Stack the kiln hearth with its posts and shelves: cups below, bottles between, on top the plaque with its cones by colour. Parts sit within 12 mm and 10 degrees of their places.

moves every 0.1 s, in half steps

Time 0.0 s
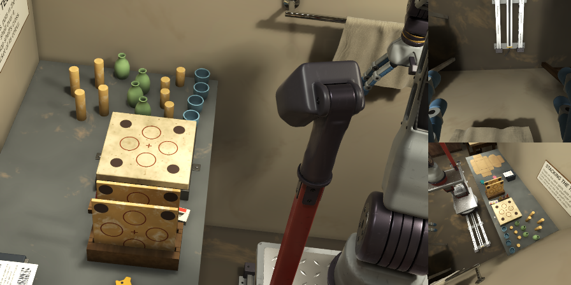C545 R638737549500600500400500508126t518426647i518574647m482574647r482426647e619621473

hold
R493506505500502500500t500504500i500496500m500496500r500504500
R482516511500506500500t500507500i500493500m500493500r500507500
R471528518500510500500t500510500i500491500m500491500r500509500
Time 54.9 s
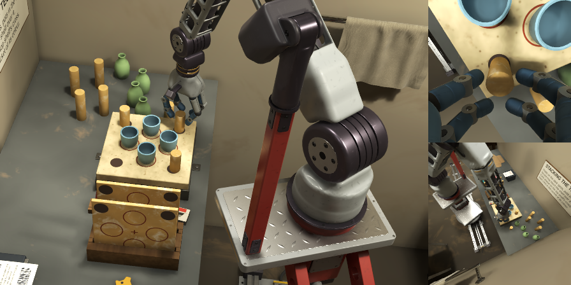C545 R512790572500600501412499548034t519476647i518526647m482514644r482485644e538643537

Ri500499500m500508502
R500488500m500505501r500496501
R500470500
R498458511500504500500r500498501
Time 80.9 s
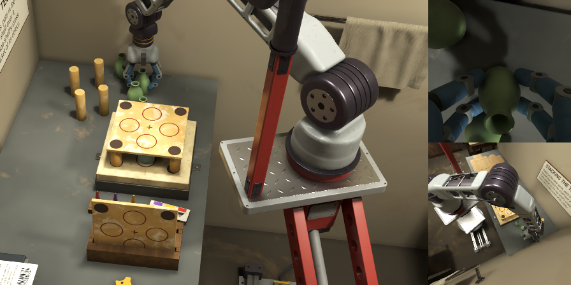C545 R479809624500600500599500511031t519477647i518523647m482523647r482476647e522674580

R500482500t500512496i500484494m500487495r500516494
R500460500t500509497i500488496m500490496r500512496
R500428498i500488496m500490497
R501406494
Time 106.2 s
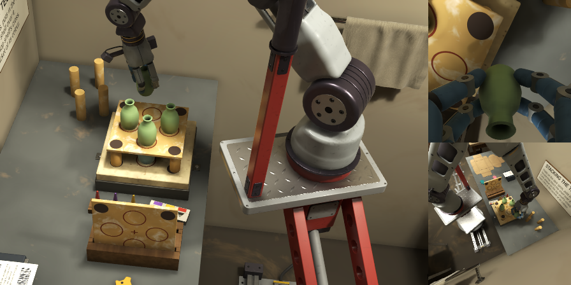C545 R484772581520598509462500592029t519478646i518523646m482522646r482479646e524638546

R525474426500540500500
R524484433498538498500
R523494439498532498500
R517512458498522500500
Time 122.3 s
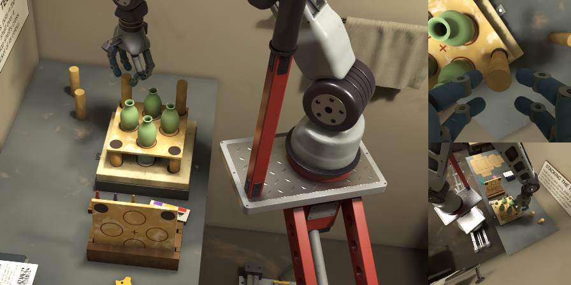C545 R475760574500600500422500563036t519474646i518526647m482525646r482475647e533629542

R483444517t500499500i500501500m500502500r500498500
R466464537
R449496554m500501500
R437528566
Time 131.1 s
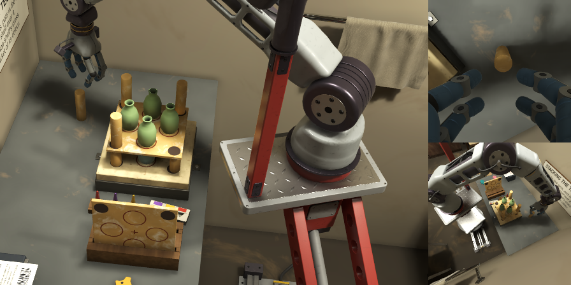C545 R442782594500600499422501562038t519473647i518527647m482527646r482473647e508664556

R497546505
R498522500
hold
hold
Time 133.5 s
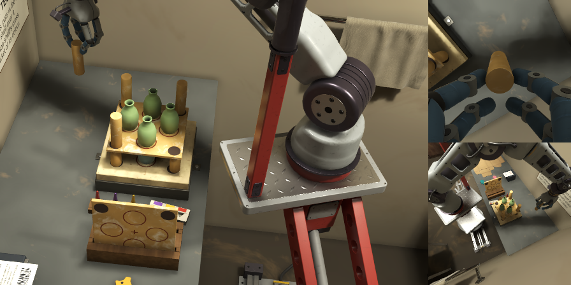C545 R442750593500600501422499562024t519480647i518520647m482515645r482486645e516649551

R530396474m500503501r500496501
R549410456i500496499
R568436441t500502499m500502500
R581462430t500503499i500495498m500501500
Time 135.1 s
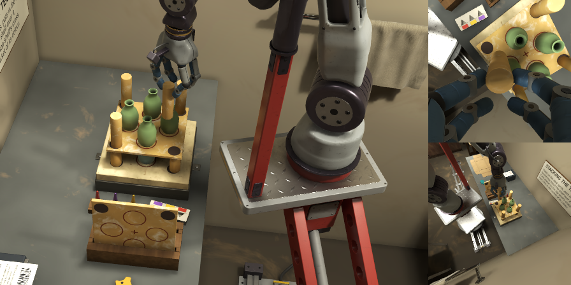C545 R506740538500600501422499562024t519480647i518520647m482516646r482485645e567608518

R539592466t500506498i500491497m500496499r500504499
R523596482t500505499i500493498m500499500r500501500
R509582492
R504558497t500504499m500502501r500498501
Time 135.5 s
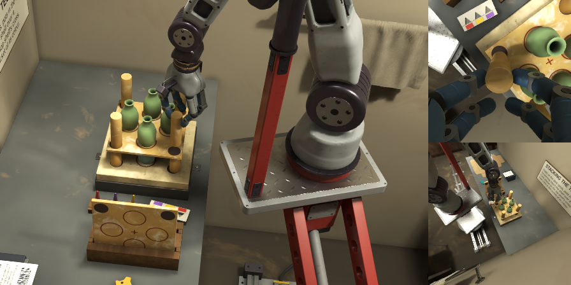C545 R510758535500600501422500562024t519480647i518520647m482514645r482487645e555612520

R500528500i500495499m500503501r500497501
R500510500t500503499i500496499m500503501r500497501
Rm500503501r500497501
Rt500502499i500496499
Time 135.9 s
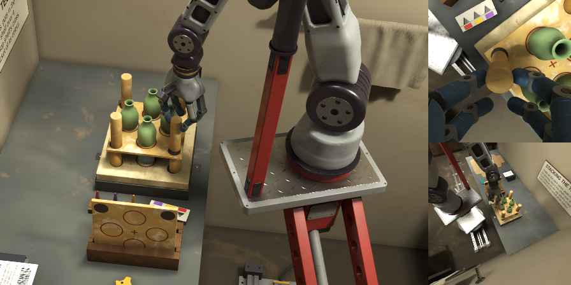C545 R510760534500600501422500562024t519480647i518521647m482517646r482484646e551613521

R500500500498500500500i500497499m500502500r500498500
R500504502494500503500
R501508504493500505500
R503510504495500505500t500504498i500494498m500498499r500502499
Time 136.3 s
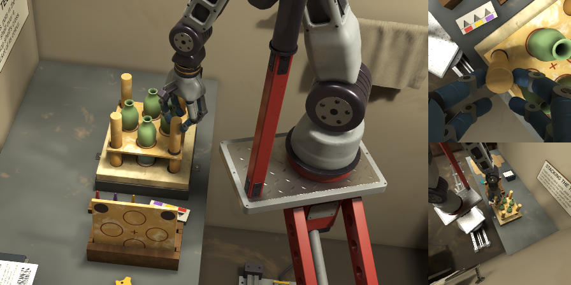C545 R510761535498600497422500562025t519480647i518521647m482518646r482483646e551614523

R502512502496500503500t500504499m500497499r500503499
R500508500498502500500t500501500i500498500m500499500r500501500
Rt500499500i500501500m500502500r500498500
Rt500499500m500503501r500497501
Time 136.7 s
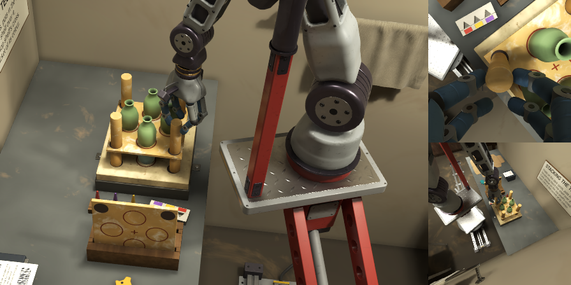C545 R510763535497600496422500563026t519479647i518521647m482518646r482484645e549614524

Rt500499500i500501500m500503501
Rt500499500i500502500m500503500r500497500
Rt500497500i500504500m500504500r500496500
Rt500495500i500505500m500506500r500493500
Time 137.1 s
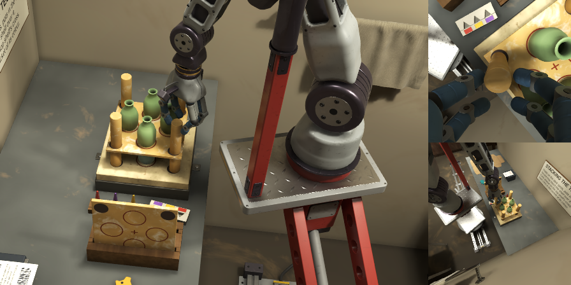C545 R510763535497600496422500563031t519476647i518524647m482522646r482480646e549614524

hold
Ri500501499
R500498500t500500499
R500484500r500499500
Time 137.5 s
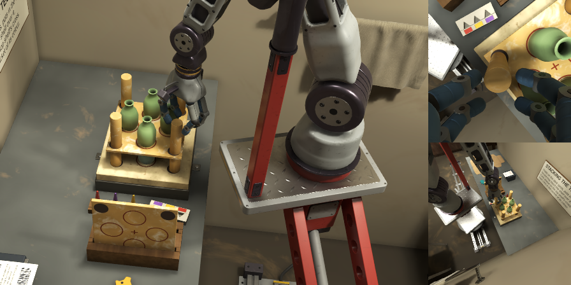C545 R510762535497600496422500563036t519474647i518526646m482525646r482475646e549614524

R498466500500502500500
R487444498500508500500
R471432497500514500500t500501500i500499500m500499500r500501500
R453432497500524498500t500504500i500496500m500496500r500504500
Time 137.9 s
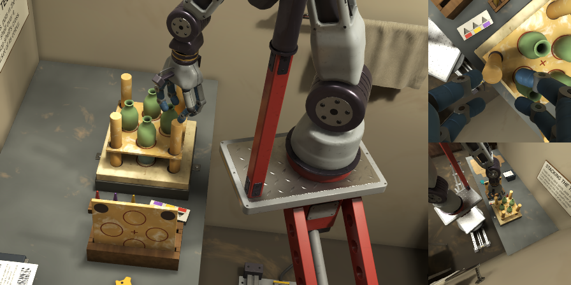C545 R506751535497600496427500568035t519474646i518525646m482525646r482475646e558611520

R436444495502532498500
R428460495502536498500t500500501i500499500m500499500r500500501
R428472493502536498500t500504499i500493498m500493498r500506498
R428484495500538498500t500501500i500499500m500499500r500501500
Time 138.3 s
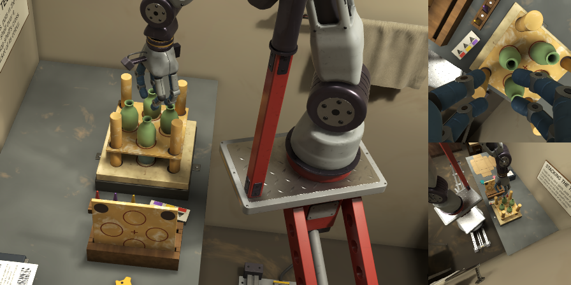C545 R492743534498600498446501584025t519478646i518520645m482520645r482480646e557611519

R428492493500538498500t500504499i500496499m500496499r500505499
R426504493500536500500t500509498i500489497m500489497r500512497
R428514493502536500500t500501500i500499500m500499500r500501500
R428526495502536498500t500497501i500504502m500504502r500496502
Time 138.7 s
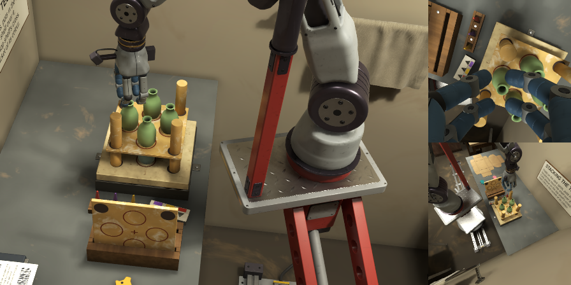C545 R477744532499600499470501595016t519483645i518515645m482515645r482485645e546615519

R432532494502536498500
R442530494500530500500r500496501
R458520495500522500500
R478512500m500501500
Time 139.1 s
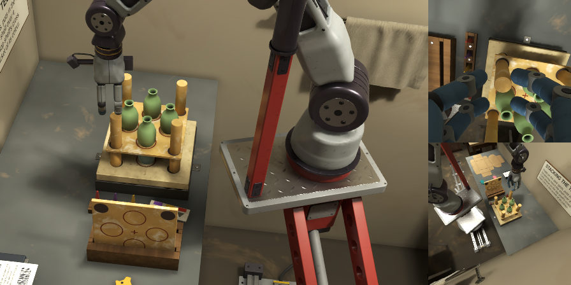C545 R466749531501600499489501599025t519479646i518520647m482520647r482479647e535622519

hold
R500500500500500502500
hold
hold
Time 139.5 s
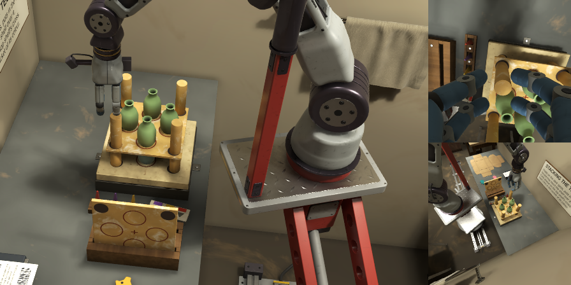C545 R466750531500600500489500599025t519479646i518520647m482521647r482479647e534622519

B499500500
B494502498
B485506495
B473510491
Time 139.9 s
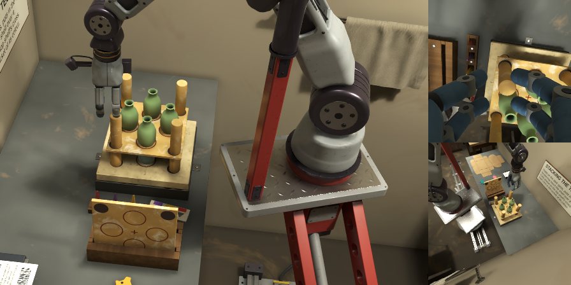C545 R466750529500600499490501599025t519479646i518520647m482521647r482479647e534622517

B462513488
B453515485
B445518483
B439520480
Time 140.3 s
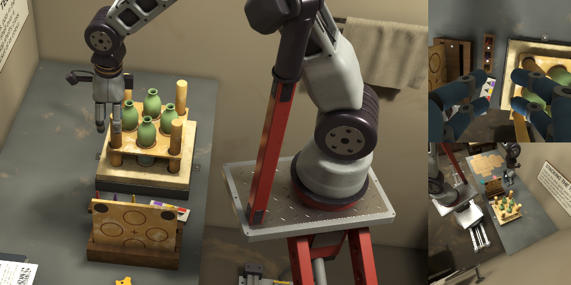C545 R469750514500600499494501600025t519479646i518520647m482521647r482479647e536622501

B434520479
B432519478
B432518479
B434517479
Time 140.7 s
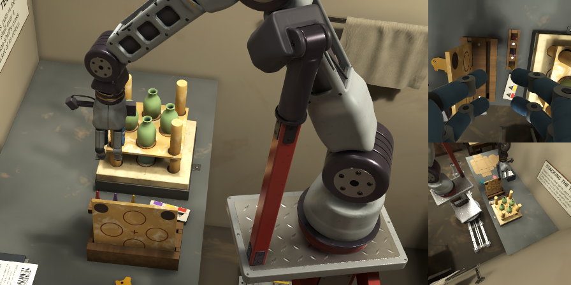C545 R472750493500600500500500600025t519479646i518520647m482521647r482479647e538622477

B438515480
B445512482
B453509485
B462507488
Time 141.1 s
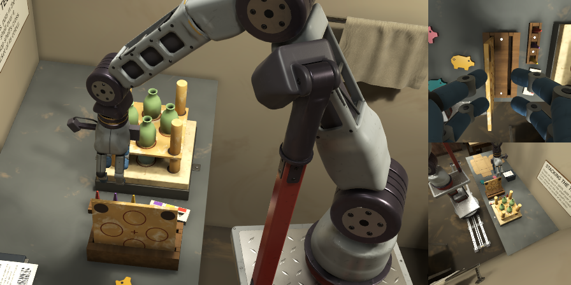C545 R475750479500600500505500600025t519479646i518520647m482521647r482479647e540622456

B473505492
B485503495
hold
hold
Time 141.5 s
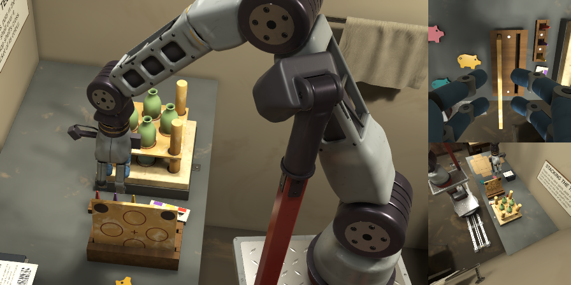C545 R477750473500600500506500600025t519479646i518520647m482521647r482479647e541622450

hold
hold
hold
R512516498
R524532498
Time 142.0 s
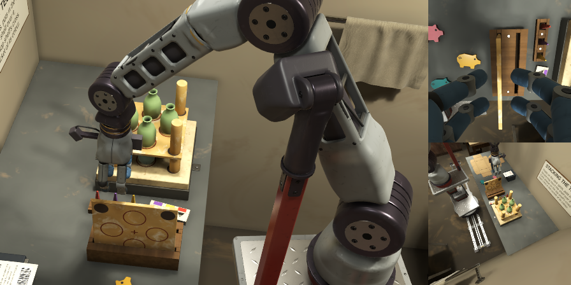C545 R478752473500600500506500600025t519479646i518520647m482521647r482479647e541622450

R536550497
R542558496500502500500t500501500i500498500m500498500r500502500
R542566494t500505500i500495500m500495500r500505500
R534568496i500495500
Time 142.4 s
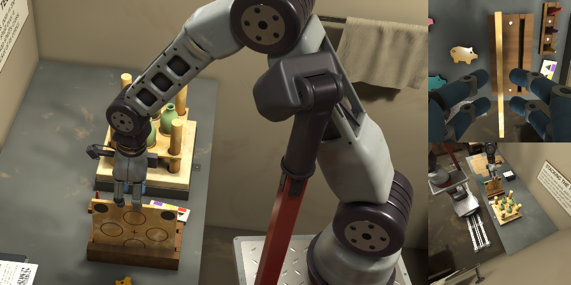C545 R486764472500600500507500600019t519482646i518518647m482518647r482482647e539624452

R520562498t500505500i500495500m500495500r500505500
R508548499t500505500i500495500m500495500r500505500
R500528500t500505500i500495500m500495500r500505500
Rt500505500i500495500m500495500r500505500
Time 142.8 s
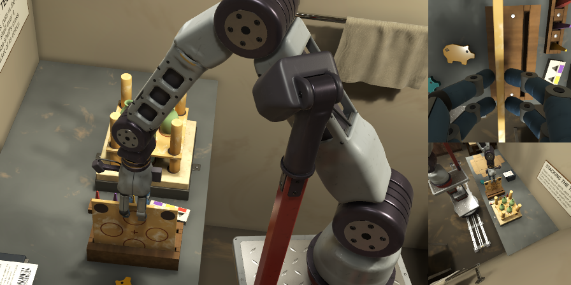C545 R488772472500600500507500600008t519488646i518512647m482512647r482488647e533629454

Rt500505500i500494500m500495500r500505500
Rt499500500i500497500m500495500r500505500
Rt500505498i500492497m500492497r500507497
Rt500516492i500476487m500477488r500523488
Rt500526485i500464476m500464476r500536476
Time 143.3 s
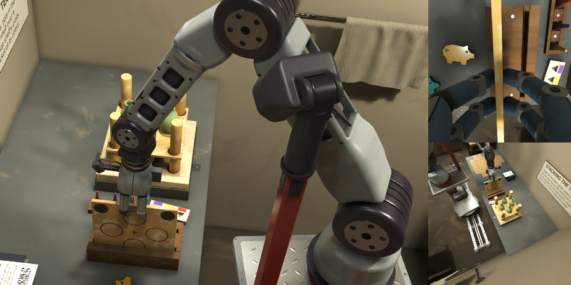C545 R488772472500600500507500600002t518491646i518509647m482509647r482491646e533629454

R500500502t500529482i500460471m500461472r500539472
R500498502i500461472
Rt500527483
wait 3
R500494500
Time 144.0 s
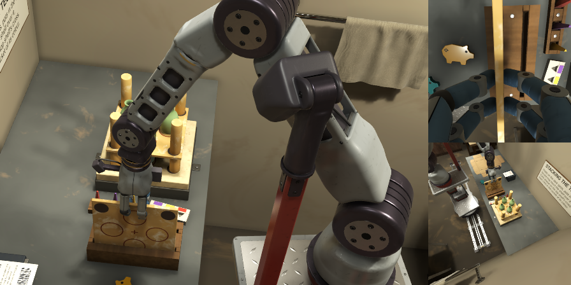C545 R488772473500600500507500600001t518492646i518509646m482509646r482492646e533629455

R500480500
R500460500
R500434500
R500416502
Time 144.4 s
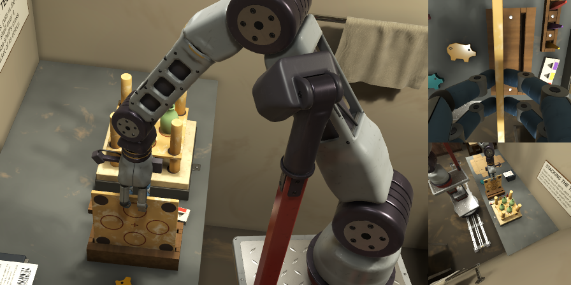C545 R488763473500600500507500600001t518492646i518509646m482509646r482492646e538625453

R505410515495506507500
R510414531488512514500
R516426544482518522500
R517438550478520524500
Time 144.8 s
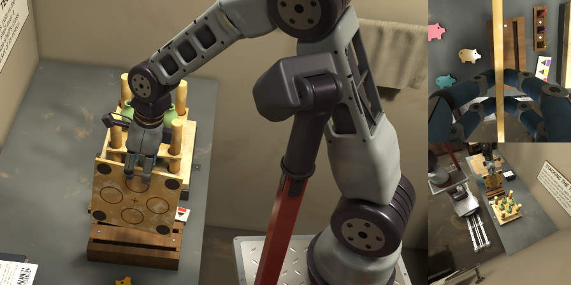C545 R489747479488599491516511598001t518492646i518509646m482509646r482492646e552617452

R518450552476522525500
R518454552476522525500
R520456551478520526500
R520456553478520526500
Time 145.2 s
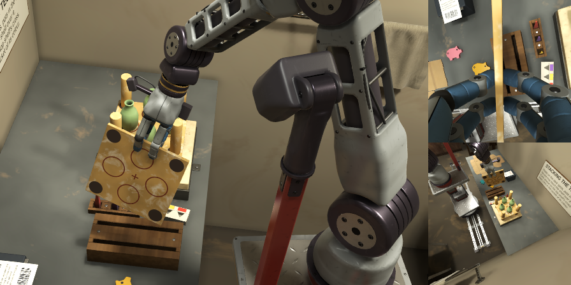C545 R493738489469593479526530592001t518492646i518509646m482509646r482492646e562614457

R518460552478522526500
R518466552476522527500
R520470551476520527500
R520474551476520527500
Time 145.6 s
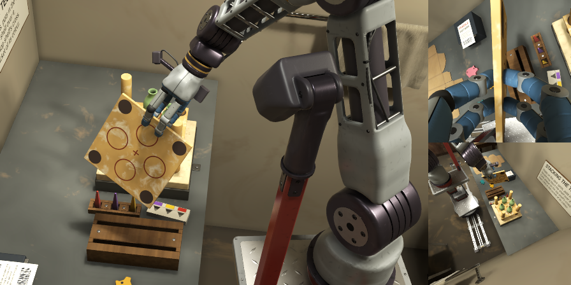C545 R496731499449581471532549581001t518492646i518509646m482509646r482491646e568614463

R517480550478522526500
R517484550476522527500
R519490549476520527500
R519494549476520527500
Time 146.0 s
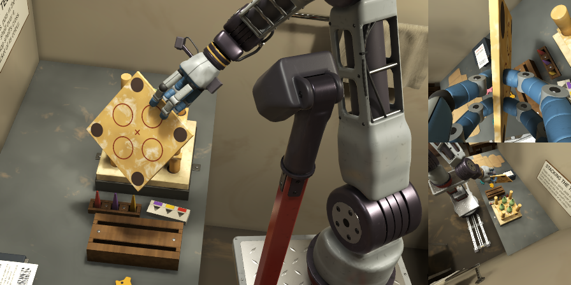C545 R499728509431565468533567567001t518491646i518509646m482508645r482491646e572616472

R517498550478522526500
R517502550476522527500m500463475
R519508547477522529500
R519512547477520529500i500463474m500464475r500539471
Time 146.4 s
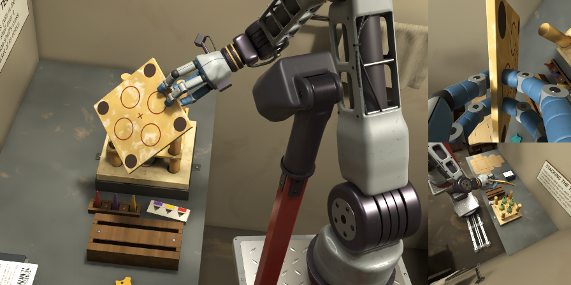C545 R502729519416547472528582550001t518491646i518508645m482508645r482491647e574622484

R517514548476520527500
R517518548476522527500
R517522548479522528500
R517528548479522528500
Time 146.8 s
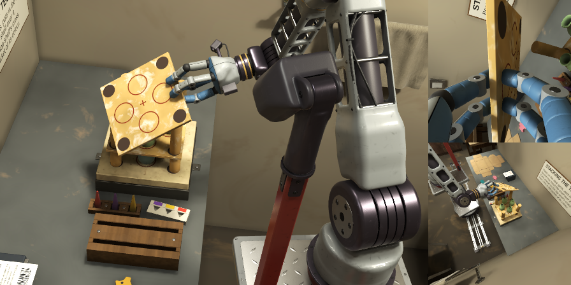C545 R505732530406527479519592533001t518491646i518508645m482508645r482491647e576631497

R515532548477520529500
R515534546477520529500i499463475m499465476
R515536548477522529500
R517536546477522529500
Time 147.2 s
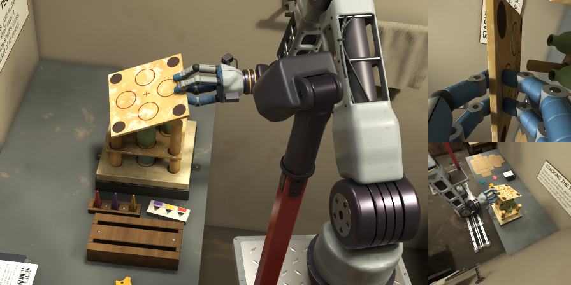C545 R507738538401509489507598518001t518490646i518508645m482508645r482490647e577645511

R517540546477522529500
R514544544478520526500t501529482m499465477
R510544535484516521500
R506538523489512516500
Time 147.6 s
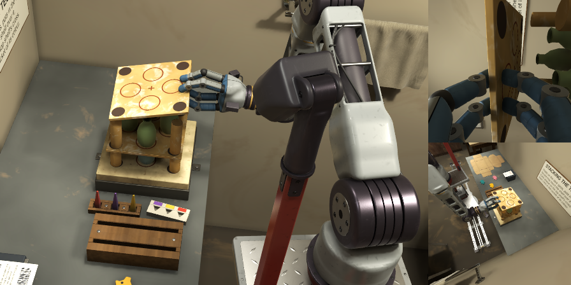C545 R510747548400492503492600503001t519490647i518508645m482508645r482490647e577660522

R502522512
R501506504
hold
Rt500529481i499464476r499540470
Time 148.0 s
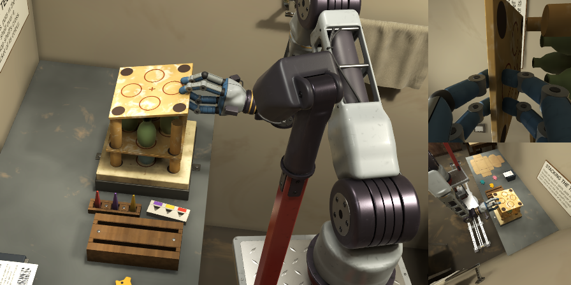C545 R511750549401489506489599501001t519490647i518508645m482508645r482490647e577665524

R498500500499500504500
R494504499499502506500
R489510498499504506500
R493516497499504506500
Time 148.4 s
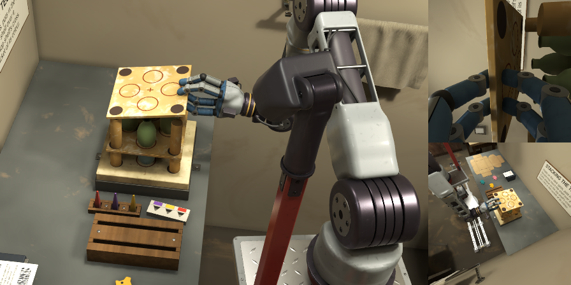C545 R509751549401488508488599501001t519490646i518508645m482508645r482490647e576666524

R498520498
R502522500
R502520500
R504522499m499465478r499540469
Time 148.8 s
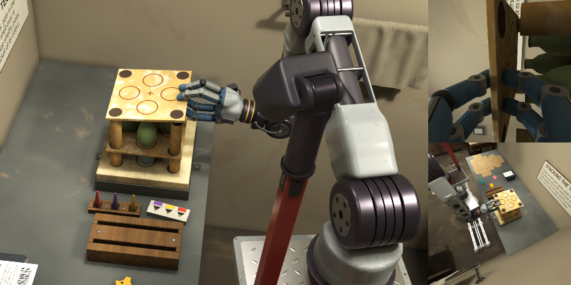C545 R510756549401486508486599501001t519491646i518508645m482508645r482491646e575671526

R502522500
R502520500
R502518500500500498500t500523487i500471484m500472485r500532479
R502510500t500508497i500489496m500490496r500512495
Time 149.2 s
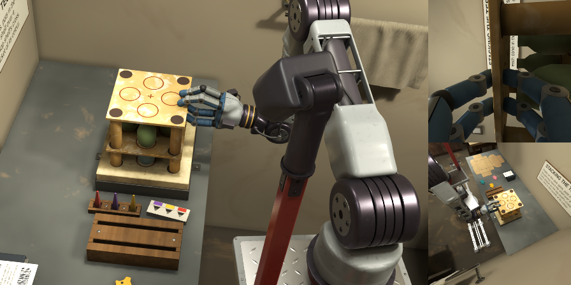C545 R510759549401486508487599501001t518491646i518509646m482509646r482491646e575675528

R500504500498500498500t500499500i500499500m500499500r500500501
Ri500500499m500500499r500499500
Rt500500499i500501499m500501499
Rt500501499r500501499
Rt500499499i500503500m500503500r500499499
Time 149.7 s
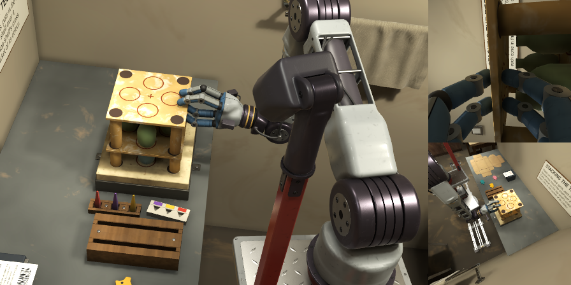C545 R510760549401487508487599500006t518487647i518510645m482510645r482488647e575675528

Rt500496499i500505500m500505500r500496499
Ri500505501m500505501r500495499
Rt500497500i500504501m500504501
R514500499t500499501r500499500
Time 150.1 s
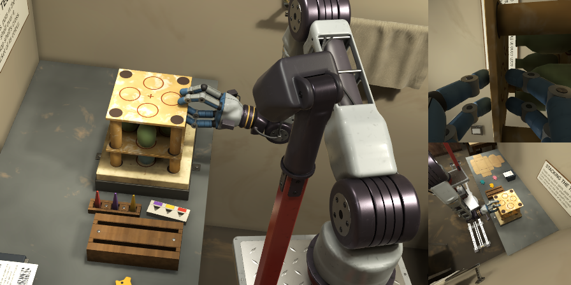C545 R510760549401487508487599500015t518483646i518515646m482515646r482483646e575675528

R532500498
R546498498i500501500
R550496497
R540482497502498500500
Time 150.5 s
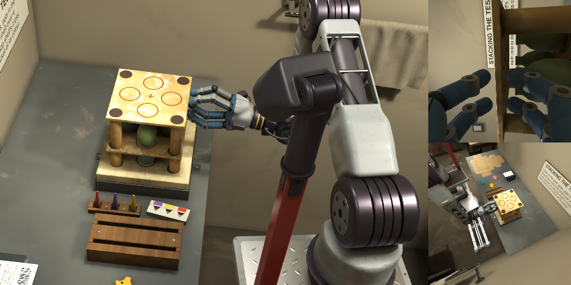C545 R518760549401487509487599500017t518483647i518516646m482516646r482483646e582674529

R520464496506496499500
R501452492514488499500
R496450487524478498500i500501500m500502500r500499500
R495454485530474495500t500496499i500505500m500505500r500496500
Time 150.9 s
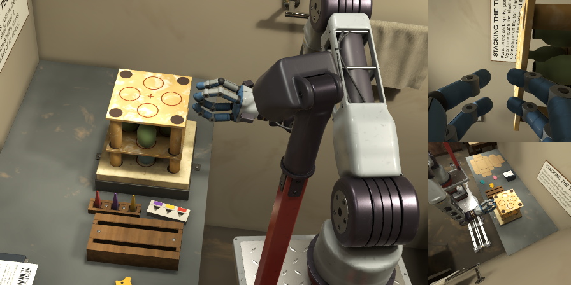C545 R520751547401488499488599508017t518483647i518516646m482516646r482483646e585667526

R493460485531472494500t500493499i500508500m500508500r500492500
R493468483530472495500t500490500i500510500m500510500r500490500
R493472483530472497500t500489500i500511500m500511500r500489500
R493474483530472497500t500489500i500512500m500512500r500488500
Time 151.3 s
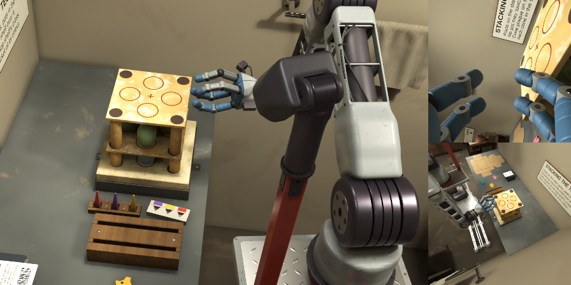C545 R519745543402493481488596524034t518474646i518525646m482525646r482475646e584660522

R491478485532472496500t500489500i500512500m500512500r500488500
R493478483531474494500t500489500i500512500m500512500r500488500
R493480483530474495500t500489500i500512500m500512500r500488500
R493480483530472495500t500489500i500512500m500512500r500489500
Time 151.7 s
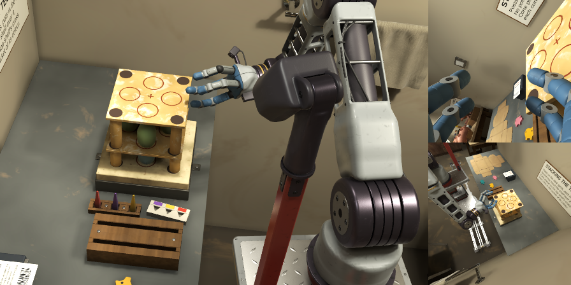C545 R518740539408504460485588544066t518458646i518541647m482541646r482459646e582655519

R493482483530472495500t500489500i500511500m500511500r500489500
R492480481532472496500t500489500i500511500m500511500r500489500
R492482481532474496500t500489500i500511500m500511500r500488500
R491482483530474495500t500489500i500512500m500512500r500488500
